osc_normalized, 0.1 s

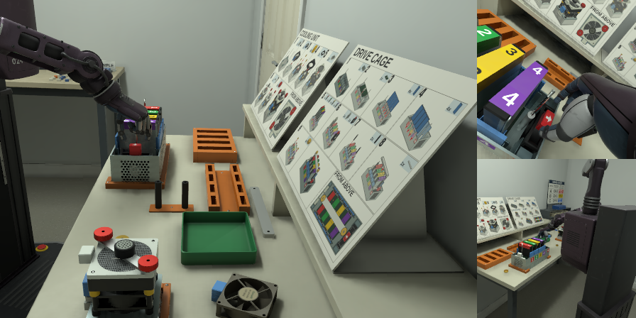R 543 -151 129, -5 15 -99, 93 36 1, 27, tips 13 12 105, 13 68 106, 5 36 68, -8 34 55, -18 33 50. Base. Camera 994 -1005 458, -20 91 -37, 97 24 6

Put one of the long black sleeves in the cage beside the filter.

[0.000, 0.000, 0.000, 0.000, 0.000, 0.000, -0.80, 0.000, -0.035, -0.006, 0.010, 0.025, -0.006, 0.002, 0.119, 0.044, 0.000, 0.000, 0.000, 0.000, 0.000, 0.000, 0.000, 0.000, 0.000]
